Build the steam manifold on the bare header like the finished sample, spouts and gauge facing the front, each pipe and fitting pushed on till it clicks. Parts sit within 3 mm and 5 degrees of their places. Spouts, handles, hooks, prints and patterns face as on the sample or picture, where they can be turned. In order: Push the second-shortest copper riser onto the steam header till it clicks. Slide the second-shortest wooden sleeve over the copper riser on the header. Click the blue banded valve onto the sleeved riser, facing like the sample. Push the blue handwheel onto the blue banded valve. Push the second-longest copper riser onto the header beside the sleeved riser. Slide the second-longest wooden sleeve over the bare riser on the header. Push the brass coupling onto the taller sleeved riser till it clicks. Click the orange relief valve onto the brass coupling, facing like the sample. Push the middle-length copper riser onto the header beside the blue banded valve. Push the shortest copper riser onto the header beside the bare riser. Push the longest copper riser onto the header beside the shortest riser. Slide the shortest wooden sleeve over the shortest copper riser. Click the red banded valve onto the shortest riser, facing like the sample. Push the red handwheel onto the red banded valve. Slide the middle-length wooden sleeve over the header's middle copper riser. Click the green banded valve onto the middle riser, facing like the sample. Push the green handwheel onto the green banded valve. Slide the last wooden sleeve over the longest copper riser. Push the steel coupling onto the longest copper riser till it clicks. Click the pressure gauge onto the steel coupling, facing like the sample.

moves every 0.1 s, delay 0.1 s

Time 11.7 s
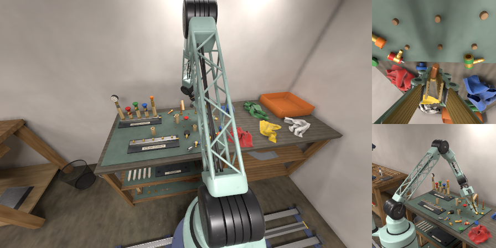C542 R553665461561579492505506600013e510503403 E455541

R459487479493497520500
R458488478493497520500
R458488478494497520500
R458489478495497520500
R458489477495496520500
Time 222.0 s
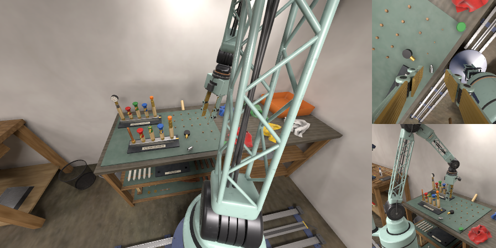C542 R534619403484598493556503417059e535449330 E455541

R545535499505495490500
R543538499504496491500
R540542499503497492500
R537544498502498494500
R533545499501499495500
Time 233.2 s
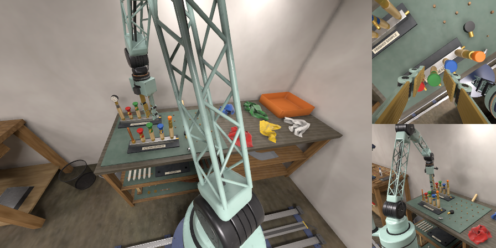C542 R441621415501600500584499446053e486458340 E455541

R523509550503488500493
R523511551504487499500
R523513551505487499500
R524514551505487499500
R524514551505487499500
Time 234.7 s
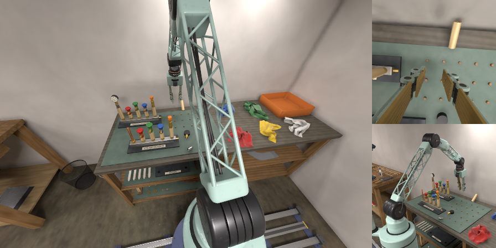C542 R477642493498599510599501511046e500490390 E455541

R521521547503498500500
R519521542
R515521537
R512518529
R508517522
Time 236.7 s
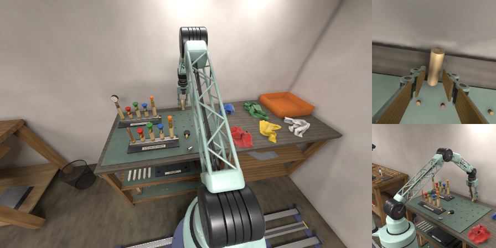C542 R490676524498599513599500517046e506524417 E455541

R500510500
hold
R500501500
hold
R500500500500500500460
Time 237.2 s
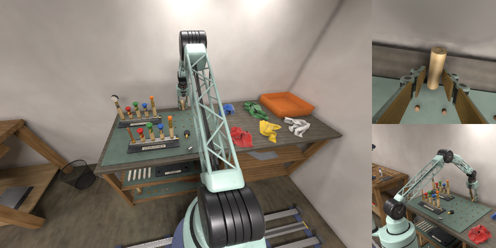C542 R490680524498599514599500517046e505527418 E455541

R500500500500500500460
R500500500500500500460
hold
R500500500500500500463
hold
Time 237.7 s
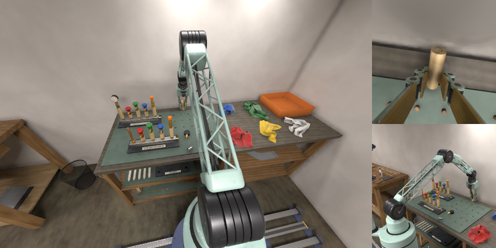C542 R490680524498599514599500517029e505527418 E455541

hold
hold
R500495500
R500489500
R498480497500501500500
R494474492
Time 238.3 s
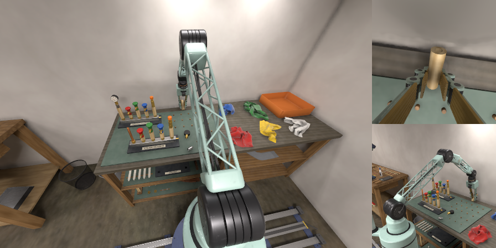C542 R490678524498599514599500517028e505526417 E455541

R487468482500503498500
R480467472500505496500
R474470465501507494500
R472473461502510493500
R471476459502513492500
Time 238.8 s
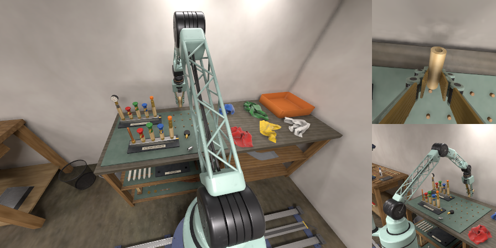C542 R482663514502599516599496510028e499510407 E455541

R470478459503515491500
R470479458503515490500
R470480457504515490500
R469480457506516490500
R469481456507516490500
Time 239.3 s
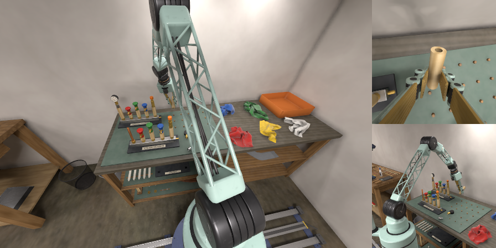C542 R467651492521595522597482484028e482494389 E455541

R468481455507516490500
R468482456508515491500
R468483456508515491500
R469483456509515491500
R468482456510515491500
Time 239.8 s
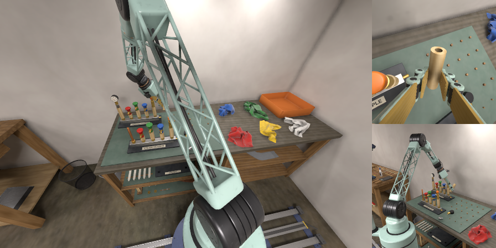C542 R451641469541587528585474455028e463488373 E455541

R468483456510514491500
R468483455511513491500
R468484455512513492500
R468484455513513492500
R468484455513513492500
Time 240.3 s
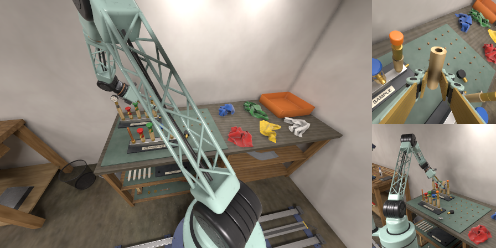C542 R435632446559574533569476431028e444488358 E455541

R468485455513513492500
R468486455513512492500
R469487457513510492500
R469488458513509493500
R471490460512508494500
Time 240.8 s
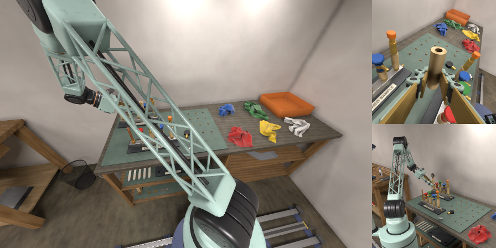C542 R418624423573557536551488415028e426493344 E455541

R473491462509506495500
R476493465506505496500
R478496469504503497500
R481501475502502498500
R486504480501502499500
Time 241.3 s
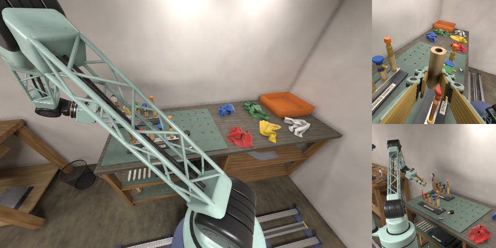C542 R405620404580546538543499410028e414499333 E455541

R491506488
R496507495
R499505498
R500502499500500500500
hold
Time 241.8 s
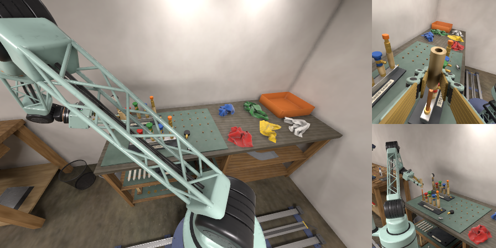C542 R401622398581545537541499409028e409503330 E455541

hold
R500505501
R500510501
R499513501
R499512500
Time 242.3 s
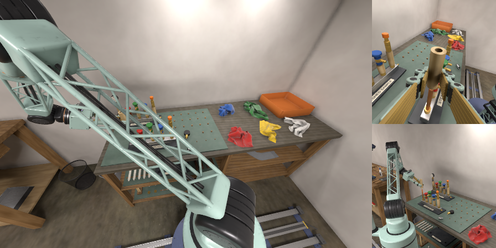C542 R401624398581545537542499409028e409504331 E455541

R500511500501500500500
R501509500
R500508500
R500508500
R500510500
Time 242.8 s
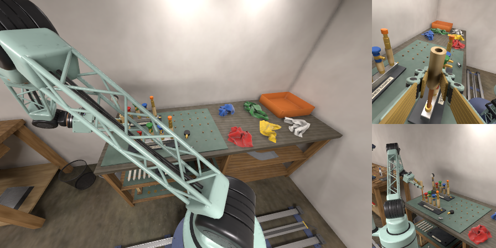C542 R401630398582544537541500409028e406507332 E455541

R500512500
R500518500
R500524500
R500533501
R499539500
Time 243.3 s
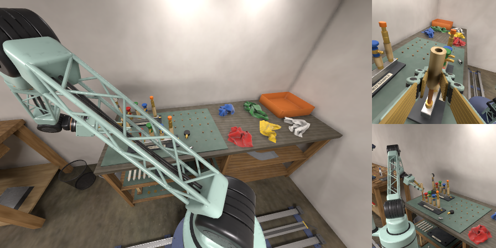C542 R401638398582544537541500409028e403513333 E455541

R500539500
R500534500
R500526501
R500521501
R500513500
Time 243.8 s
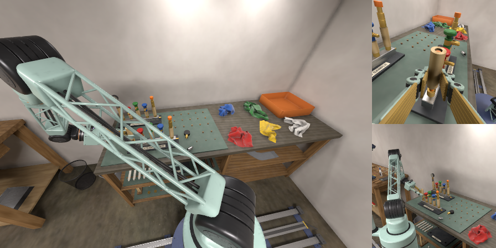C542 R401656398582544537541500409028e396525336 E455541

R500508500
R500504500
hold
hold
R500501500500500500510
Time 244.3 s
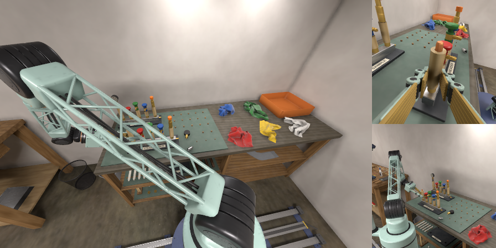C542 R401660398582544537541500409028e395527337 E455541

hold
hold
hold
R498497500
R496494499
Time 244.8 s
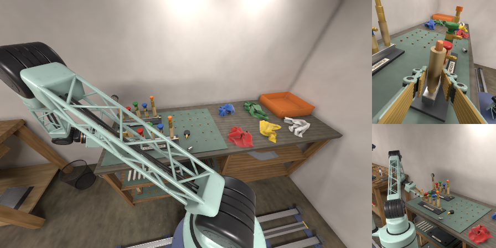C542 R401660398582544537541500409038e395528337 E455541

R491489496
R486483493
R480475491
R476468489
R477463487500500500500
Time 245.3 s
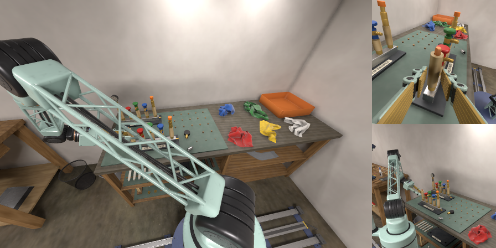C542 R395653395581545537542500409038e395524333 E455541

R482460485499500501500
R494459484498500503500
R508458484496500505500
R521462485494500507500
R529468487493501509500
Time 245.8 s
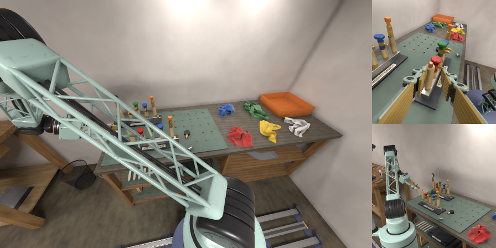C542 R389632388579550536542499409038e402509325 E455541

R534474489492501510500
R537478491491501512500
R538481493490501513500
R541483494489501513500
R543486495489501514500
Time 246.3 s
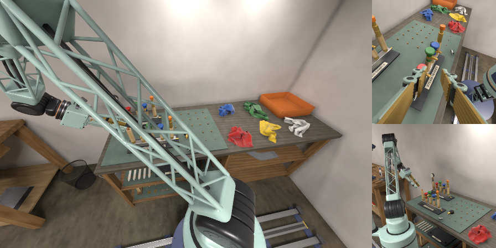C542 R407619382567568530544495410038e428480321 E455541

R546489496489501515500
R549490497489501515500
R550492498489500516500
R550495500489500516500
R549497501489500515500
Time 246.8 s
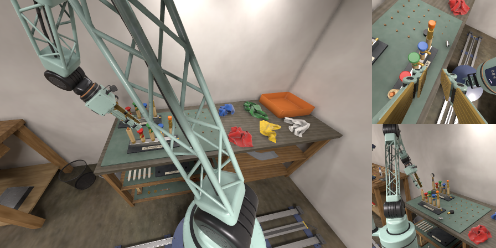C542 R431614380545588515547491412038e463458318 E455541

R544500502490500513500
R542501502491499512500
R539503503492499511500
R537504504493500511500
R535505505494500511500
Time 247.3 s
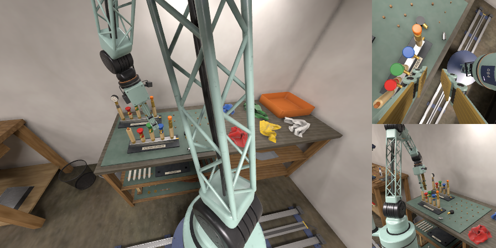C542 R454614381521598500551489415038e491448317 E455541

R534507505494499510500
R533508505494499509500
R532509505494499509500
R532510505494499510500
R531512507494499510500
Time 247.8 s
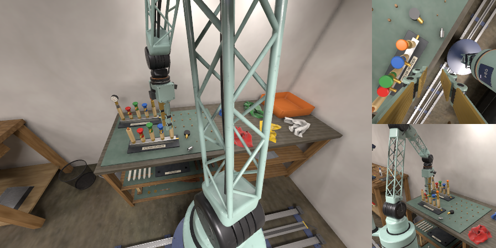C542 R472617383501599488554490417038e505447321 E455541

R531514508494499509500
R531515507494499509500
R531517508494499510500
R531519508494498511500
R531523510494499511500
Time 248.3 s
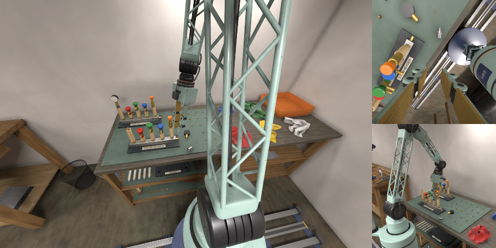C542 R489625387481595476557492419038e517451336 E455541

R531525510493499512500
R530529511493499512500
R529532512493499513500
R525535511493499512500
R522537511494499511500
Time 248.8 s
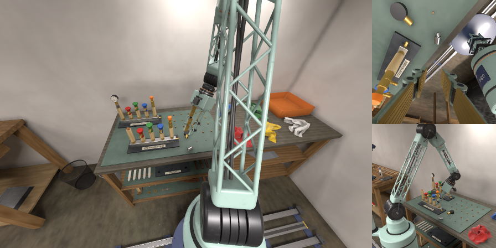C542 R505639393459584464561496421038e534466364 E455541

R517539510495499509500
R514540508497500508500
R508539504498500506500
R503536502499500503500
R498530499500500501500
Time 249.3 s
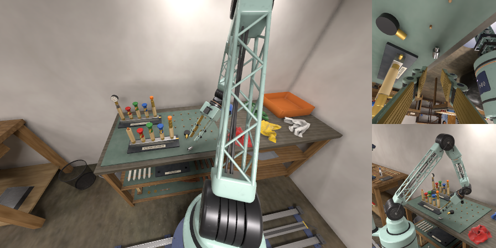C542 R513659397445571456562500422038e550490391 E455541

R496524498
R496517498
R497510498
R499505498
hold
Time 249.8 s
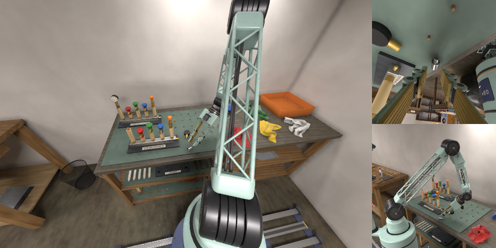C542 R512670397444570455562500422038e552499399 E455541

R499500500500500500500
hold
R500500500
R500502499
R498505498
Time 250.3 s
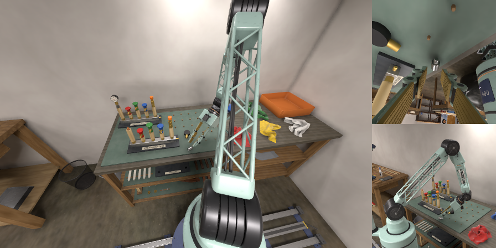C542 R512671396444570456562500422038e552499399 E455541

R495510496
R493514494
R493516494
R494515495
R496511497
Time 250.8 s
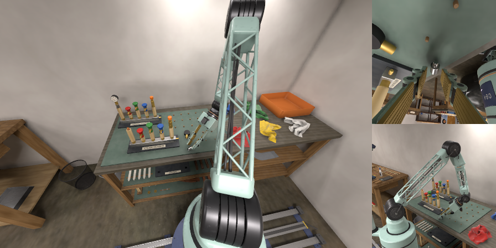C542 R509676394444570455562500422038e551503402 E455541

R497507498500500500500
R498503498
hold
R500500500
R500500500500500500462
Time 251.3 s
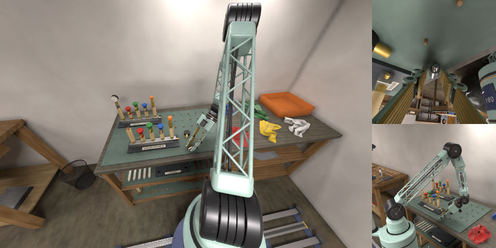C542 R508680393444569455562500422038e550506405 E455541

hold
R500500500
hold
hold
hold
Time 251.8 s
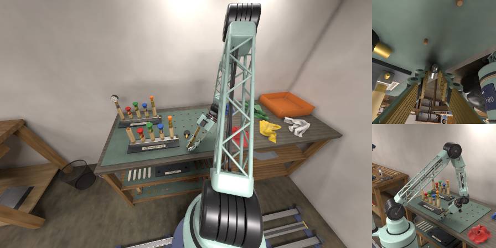C542 R508680393444569455562500422025e550506405 E455541

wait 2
R500495500
R500489500
R499480500
R497472500501499499500
R493462500503498498500
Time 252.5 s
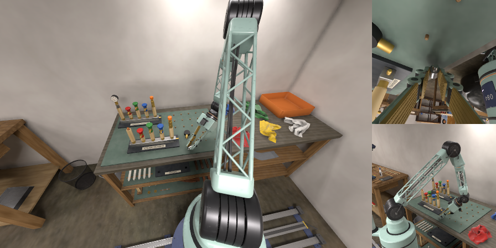C542 R508676393444570456562500422024e550502402 E455541

R488457500506497497500
R485457500508496496500
R482459500510495495500
R480462500511494494500
R478463500513494493500
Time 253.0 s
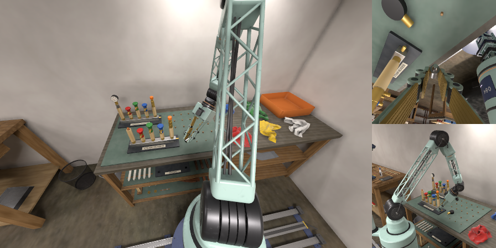C542 R501655393452579462567505426024e537478381 E455541

R475465501514494493500
R472464500515493493500
R469465501515493493500
R467466500515493492500
R466469501516493493500
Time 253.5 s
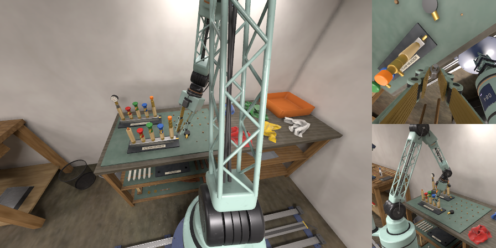C542 R488636393468593480577513437024e520457349 E455541

R465472501515493493500
R465476500514494494500
R465479500513494495500
R467481500513494495500
R467482501513494495500
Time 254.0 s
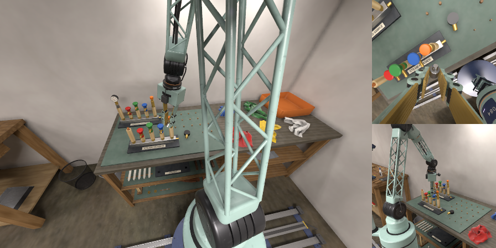C542 R469622394484599503586515451024e509447322 E455541

R466485501513495495500
R466487500512495495500
R467489500511495495500
R468491501511495495500
R469492501511495495500
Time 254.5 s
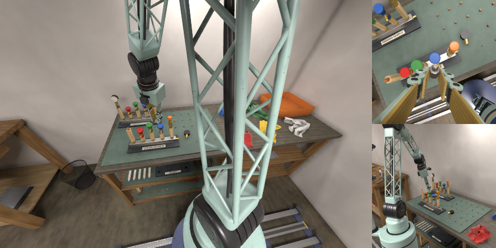C542 R452614394495597524592515463024e502444309 E455541

R468494500511494495500
R467495500511494495500
R464497500513494495500
R460499501514494494500
R457501501515494493500
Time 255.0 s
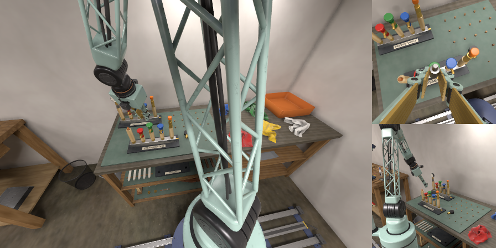C542 R434611394502590543596510475024e491446306 E455541

R455505501515493493500
R456508501514493494500
R459512500512494495500
R465517501509496496500
R471521500507497498500
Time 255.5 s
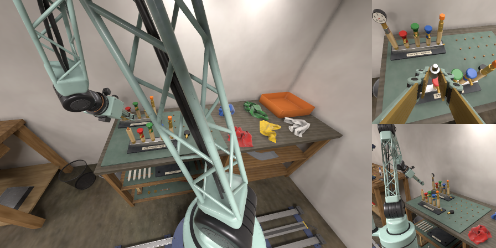C542 R412614394507576564599502487024e466454307 E455541

R480522500504497499500
R489522500
R496517500
R499512500500499500500
R500506500
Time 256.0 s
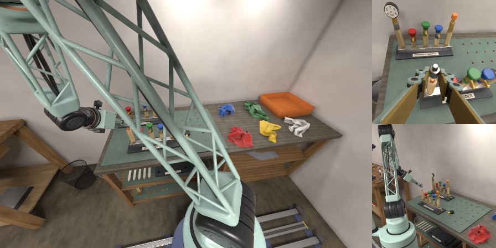C542 R402625394507571570600500490024e450462310 E455541

hold
hold
hold
R501505500
R501510499
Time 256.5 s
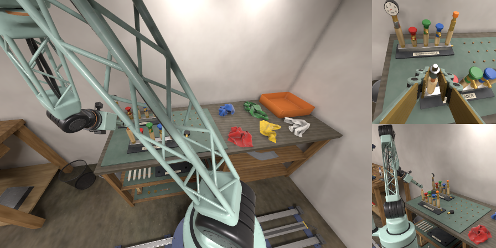C542 R402627394507571570600500491024e448463311 E455541

R500512500
R500511500
R500510500
R500509500
R500509499
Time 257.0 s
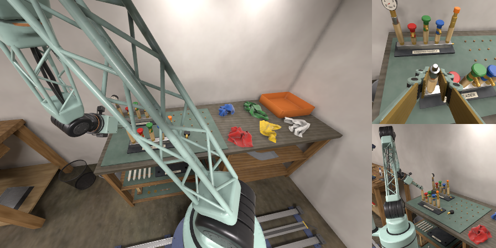C542 R402632394507571570600500490024e444466313 E455541

R500510500499500500500
R500512500498500500500
R500514501497500501500
R500515501496500501500
R500517501495500500500
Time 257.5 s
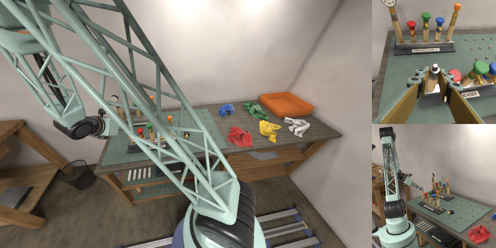C542 R402635394507571570600500490024e441468314 E455541

R500514501
hold
hold
hold
R500505501498500500500
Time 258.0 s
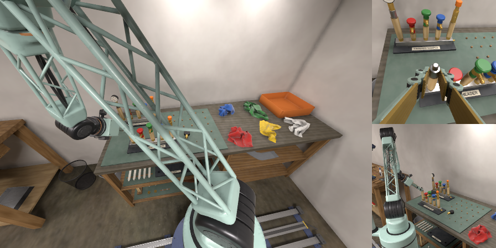C542 R402637394507572569600500490025e440469315 E455541

R500500500500500500500
R500499500
R500498500
hold
R500498500501500500500
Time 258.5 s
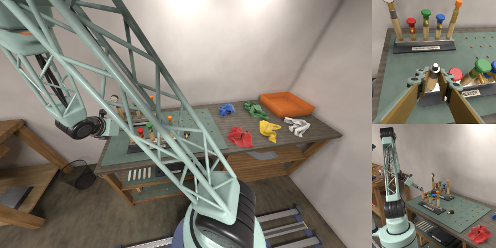C542 R402637394507572569600500490024e441469315 E455541

hold
hold
R500498500501500500510
hold
hold
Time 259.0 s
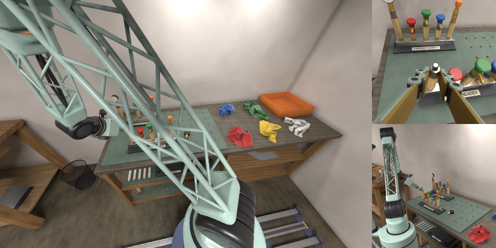C542 R402637394507572569600500490026e441469315 E455541

hold
R500500499
R500497498
R500492495
R499484491
